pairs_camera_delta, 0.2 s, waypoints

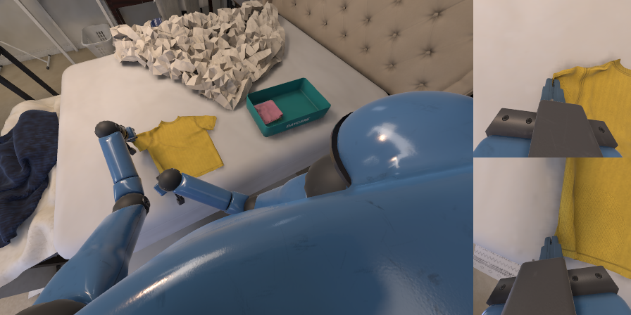R -328 129 727, -46 24 85, 59 -64 50, 2. L -539 -96 811, -25 3 97, 89 -39 24, 3. Base. Camera 735, 0 -48 -88

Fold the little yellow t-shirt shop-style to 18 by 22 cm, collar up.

R: position x=+4 y=-6 z=-6 rotation rx=-1.9 ry=-1.5 rz=+1.7 grip=-2 | L: position x=+15 y=-16 z=-8 rotation rx=+0.1 ry=-0.3 rz=+0.1 grip=+2 | base forward=-1 left=-1 turn_left=+0.0
